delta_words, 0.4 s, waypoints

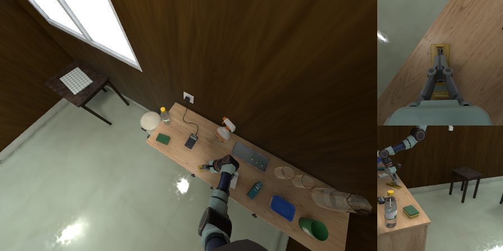R 113 913 42, -49 87 -6, -14 -1 99, 0. Base. Camera 1747, 0 93 36, 100 0 0

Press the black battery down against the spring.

R left 12 down 14 near 7 tipaway 0
